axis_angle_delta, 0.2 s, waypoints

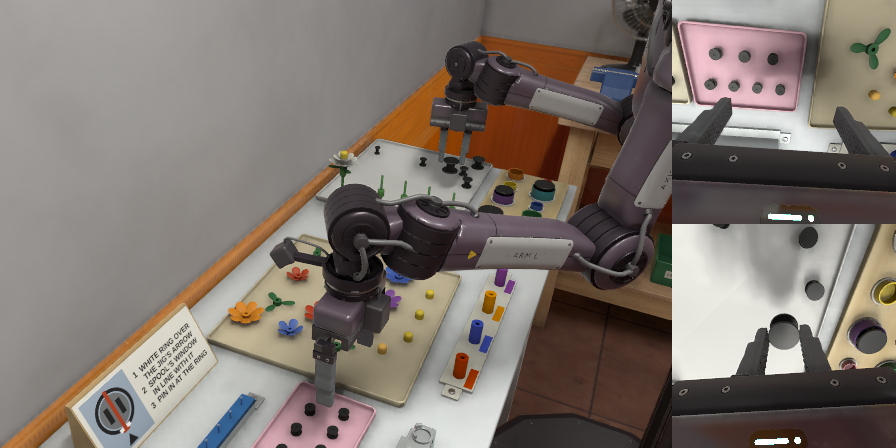R 449 -210 84, 1 0 -100, -96 -27 -1, 33. L 380 481 91, 0 0 -100, 0 -100 0, 110. Base. Camera 149 1059 662, 35 -79 -51, -90 -43 5

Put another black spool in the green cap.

right position: -5.0 1.8 0.2; rotation: 0.26 0.93 -0.27 0.4; gripper: 2.9
left position: 0.0 0.0 0.0; rotation: 0.75 -0.66 0.00 0.1
